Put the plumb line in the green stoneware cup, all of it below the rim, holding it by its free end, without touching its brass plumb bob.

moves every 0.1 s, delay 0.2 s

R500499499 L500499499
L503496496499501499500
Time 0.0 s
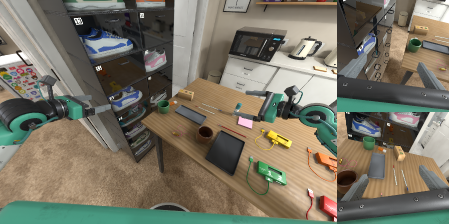C545 R584587352437535569554456572110e658594234 L426580345539543581589504454110e351607243

L508492492496502498500
L516484487492504497500
L525477481488507496500
L528477479487508496500
L526482481488507497500e488450518
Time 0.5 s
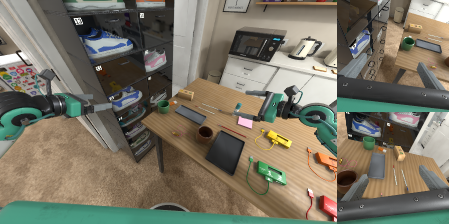C545 R584587352437536569554456572110e659594235 L431575341545548575587497450110e349601247

R500499498 L523485484489506497496e496471522
L524486485489506496500e511501538
L528488485488507497500e523515554
L533489486486507498492e527511561
L539491485485507499500e532503564
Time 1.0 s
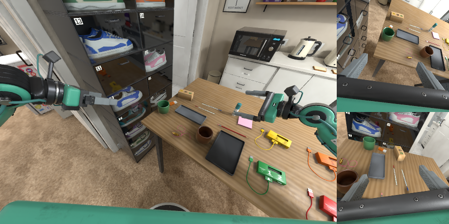C545 R584587352437535569554456572110e659594235 L446566332557560557579479443106e346584261

L543494484484506501491
L546498486483504502500
L548504489483502504488
L549510493484500506500
L548515496485497508488
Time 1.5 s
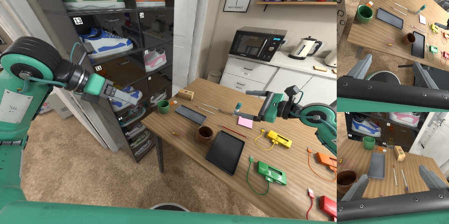C545 R584587352437535569554456572110e658594234 L468563325561574530574462444079e364585295

L546520498487495509500
L543523500489493510488
L541526502490491512500e543482527
L539529505492490512490e540481522
L537531506494490512500e542489519
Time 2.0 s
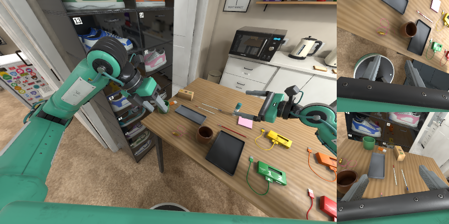C545 R584587352437535569554456572110e658594234 L494574325545589513584463462053e391580320

L536533507495490511492e542492516
L534534509497489511500e541492513
L532536510499490510496e538494510
L530538510500491509500
L528540511502493508500
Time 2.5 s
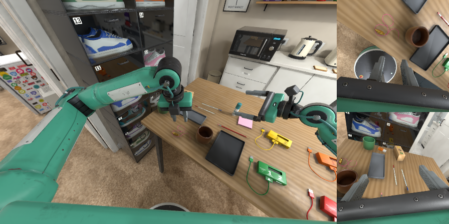C545 R584587352437535569554456572110e658594234 L515593330521597509597481483031e414572330

L526542511505495507500
L521540510507497506500
L515536508508499505500
L508528506507500503500
L503518503505501501500
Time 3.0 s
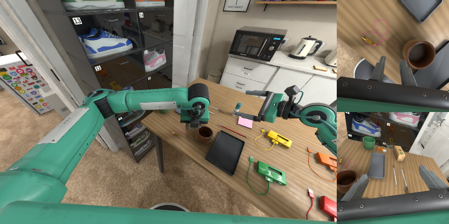C545 R583587352437535569554456572110e658594234 L529615336504598517600497493031e434575333

L500508501504501500500
L499503499
hold
hold
hold
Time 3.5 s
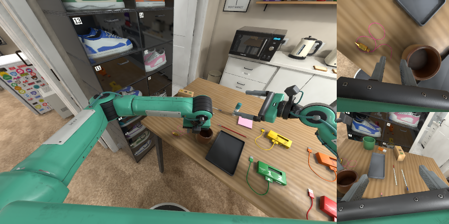C545 R583587352437535569554456572110e658594234 L531622337502597524600500492031e438577333

hold
hold
L498498499
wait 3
L499502501498500500496
L498506503495500500490
L498512504493500501500
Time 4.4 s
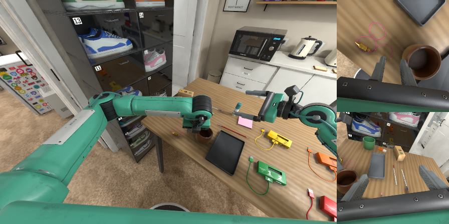C545 R583587352437535569554456572110e658594234 L531622337502597524600500492031e437577333

L498517504492500501495
L498520501491500501500
L498519499491500501500
L499516498492500500500
L499513498494500500500
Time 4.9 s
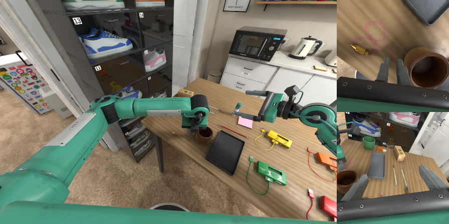C545 R583587352437535569554456572110e658594234 L530630339501599511600500492016e437582332

L499510498
L499507499
L499505499500500500500
L499504499
hold
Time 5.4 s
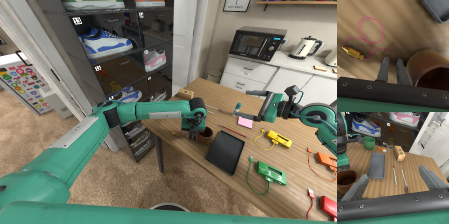C545 R583587352437535569554456572110e658594234 L530637339500600502600500491016e437587330

hold
L499503499500500500484
hold
hold
hold
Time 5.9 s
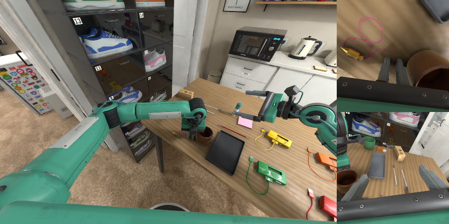C545 R584587352437535569554456572110e658594234 L530637339500600502600500491002e437587331

L499502499
L499497499
L498489499
L498477499
L497467499501501499500
L494459500503503499500
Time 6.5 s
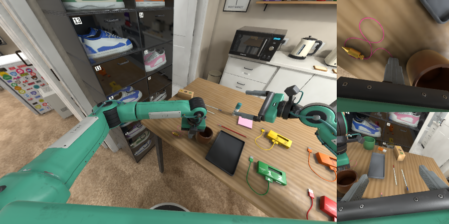C545 R584587352437535569554457572110e658594234 L530635339500600502600500491000e437586331

L491454500504504499500
L488452500506505498500
L486452499507507497500
L484451500508508496500
L483452501509509496500
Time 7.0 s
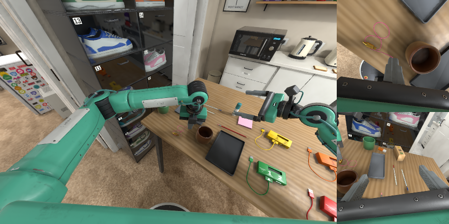C545 R583587352437535569554456572110e658594234 L527614339503600508599498486000e433575333

L482453501510509495500e475462499
L482453500511510495500e473459496
L482452500511510495500
L483453500511511495500
L485452501511511495500
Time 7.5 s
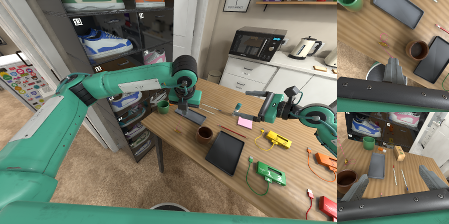C545 R584587352437535569554456572110e658594234 L518588339514596525595495468000e420557332

L487453500511510495500
L489452500511510495500
L492452500510510496500
L495454501509509496500
L497457501508507496500
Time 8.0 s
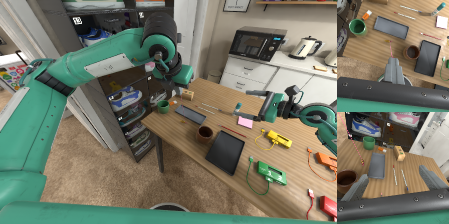C545 R584587352437535569554456572110e658594234 L511561340529587540586495449000e408545328

L498460500507506497500
L499463499505505497500
L499464499504504498500
L499466500504503499500
L499467500503502499500
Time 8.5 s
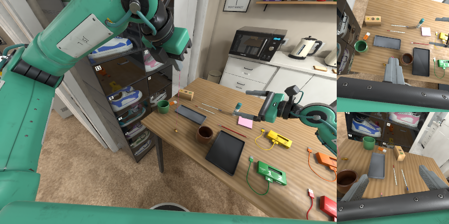C545 R584587352437535569554456572110e658594234 L510538340540578547578498437000e405537325

L499468499502501499500
L499470499501501499500
L499474499
L498479499
L498484498
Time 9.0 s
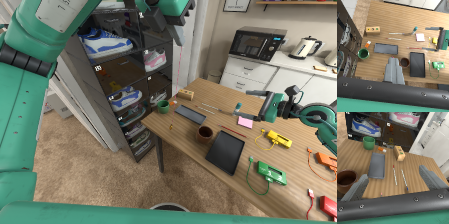C545 R584587352437535569554456572110e658594234 L510521341543576549575500434000e408528324

L498489499
L499494499
L499497499
hold
hold
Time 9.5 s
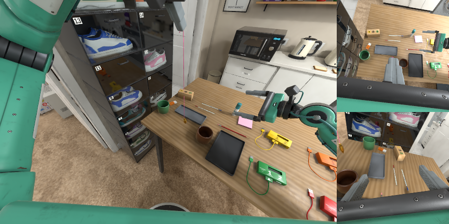C545 R584587352437535569554456572110e658594234 L509513341543576549575500434000e409524323

hold
hold
hold
hold
hold
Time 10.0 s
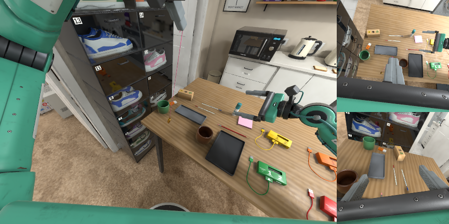C545 R584587352437535569554456572110e658594234 L510513341543576549575500434000e409524323

hold
hold
hold
hold
L497499506500499500500
